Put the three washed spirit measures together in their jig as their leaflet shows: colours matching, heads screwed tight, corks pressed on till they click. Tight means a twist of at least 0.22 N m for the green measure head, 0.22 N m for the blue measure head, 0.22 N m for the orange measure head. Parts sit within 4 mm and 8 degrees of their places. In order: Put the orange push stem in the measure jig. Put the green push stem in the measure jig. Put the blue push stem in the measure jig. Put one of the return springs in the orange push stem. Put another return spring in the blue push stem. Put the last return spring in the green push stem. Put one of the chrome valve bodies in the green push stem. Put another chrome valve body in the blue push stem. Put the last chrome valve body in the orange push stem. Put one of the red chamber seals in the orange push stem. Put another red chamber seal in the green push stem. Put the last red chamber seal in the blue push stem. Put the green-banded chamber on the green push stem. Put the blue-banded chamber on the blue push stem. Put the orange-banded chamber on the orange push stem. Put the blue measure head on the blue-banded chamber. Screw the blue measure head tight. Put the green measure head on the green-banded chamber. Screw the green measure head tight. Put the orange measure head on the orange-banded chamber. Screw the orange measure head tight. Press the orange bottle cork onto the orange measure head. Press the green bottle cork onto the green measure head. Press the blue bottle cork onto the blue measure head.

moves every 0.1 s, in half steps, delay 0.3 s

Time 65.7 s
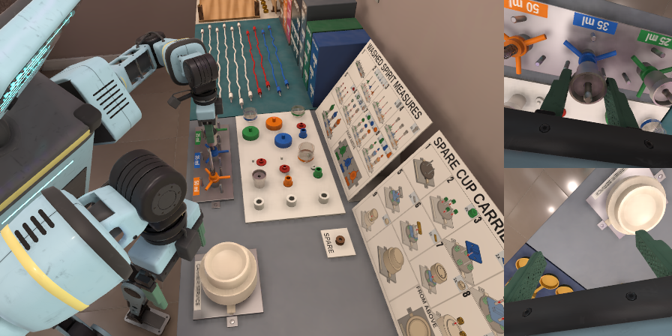C545 R462632319499600500542501591110e406588269 L462667446500600500492500600040e417625507

L500506500
L500502500
hold
hold
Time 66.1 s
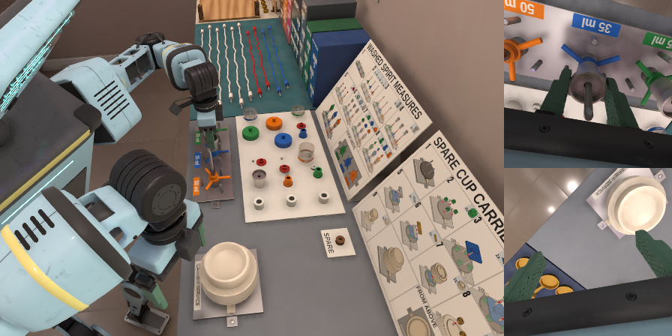C545 R462632319499600500542501591110e406588269 L462670446500600500492500600040e416626507

L500500500500498500513
hold
L500500500500500500500
hold
L500490500
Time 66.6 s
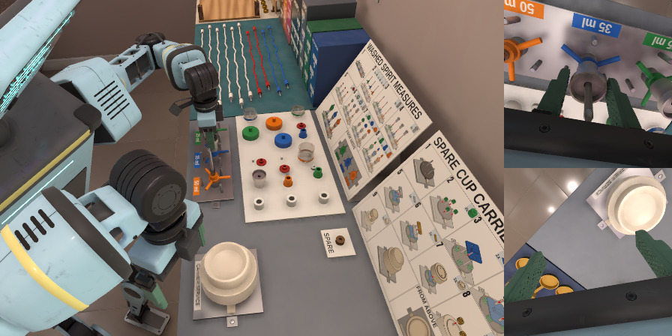C545 R462632319499600500542501591110e406588269 L462670446500600500492500600051e416626507

L500472500
L505458497e517486496
L513448490
L524458481
